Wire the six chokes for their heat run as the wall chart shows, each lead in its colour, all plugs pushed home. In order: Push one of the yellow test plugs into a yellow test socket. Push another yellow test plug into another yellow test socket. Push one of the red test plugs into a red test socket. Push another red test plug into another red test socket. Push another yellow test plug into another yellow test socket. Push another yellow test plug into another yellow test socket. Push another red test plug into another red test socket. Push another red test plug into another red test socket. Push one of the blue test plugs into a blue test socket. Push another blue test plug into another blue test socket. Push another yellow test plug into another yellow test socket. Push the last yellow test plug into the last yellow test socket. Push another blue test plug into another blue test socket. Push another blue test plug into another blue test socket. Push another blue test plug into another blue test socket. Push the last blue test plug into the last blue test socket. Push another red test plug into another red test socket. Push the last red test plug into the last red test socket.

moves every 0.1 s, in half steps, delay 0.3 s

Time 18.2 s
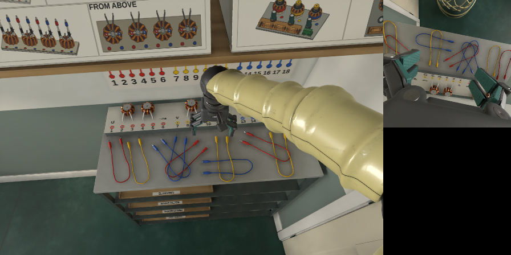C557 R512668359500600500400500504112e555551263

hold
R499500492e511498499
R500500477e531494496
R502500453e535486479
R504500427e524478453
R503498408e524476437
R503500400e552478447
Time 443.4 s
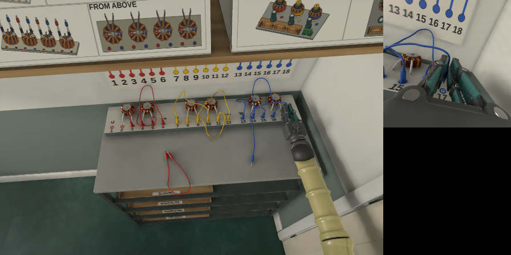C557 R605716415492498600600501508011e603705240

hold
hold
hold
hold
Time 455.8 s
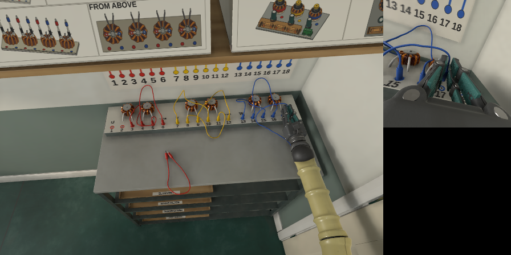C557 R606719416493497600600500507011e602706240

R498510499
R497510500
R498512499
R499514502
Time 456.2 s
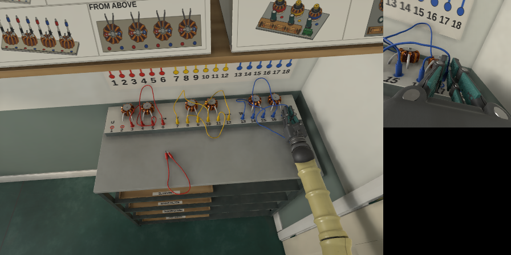C557 R607720415493497600600500507011e602706240

R500516500
R500514500
R499518502
R499522502
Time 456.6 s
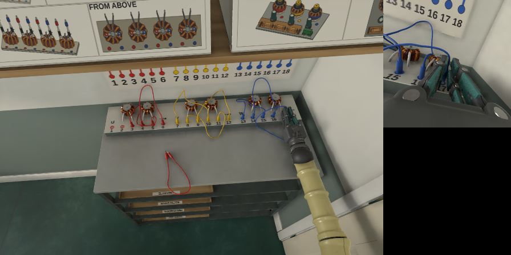C557 R607723415493497600600500507011e602707240

R499524502
R499524502
hold
R499514502
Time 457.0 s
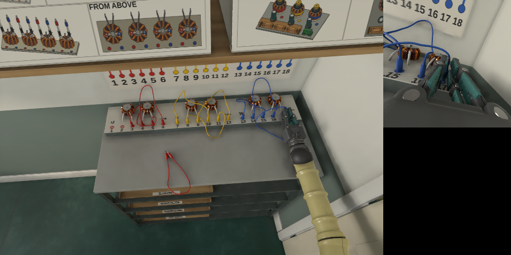C557 R607723415493496600600500507011e602708240

R499512502
R500510500
hold
hold
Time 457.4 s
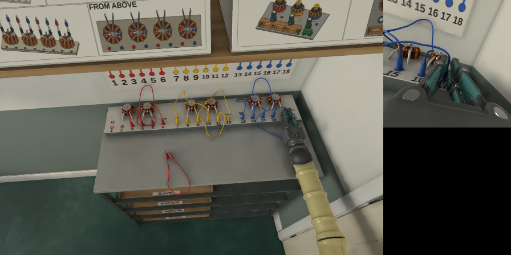C557 R607724415493495600600500507011e601708240

R499500502500500500500
hold
hold
hold
R498498499
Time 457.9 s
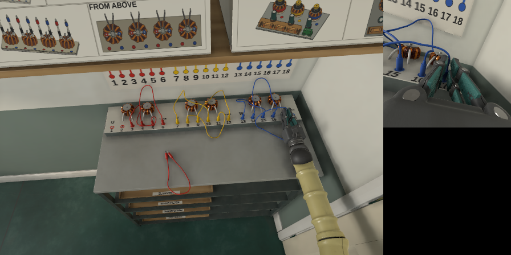C557 R607724415493496600600501507011e602708240

hold
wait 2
R497498500500500500539
hold
hold
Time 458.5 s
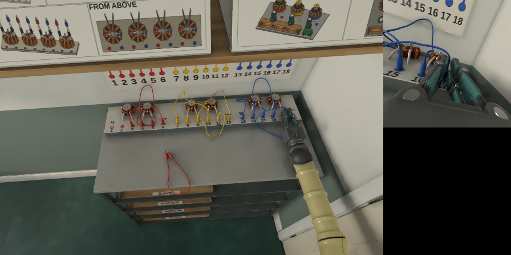C557 R607724415493496600600500507011e602708240

hold
hold
hold
hold
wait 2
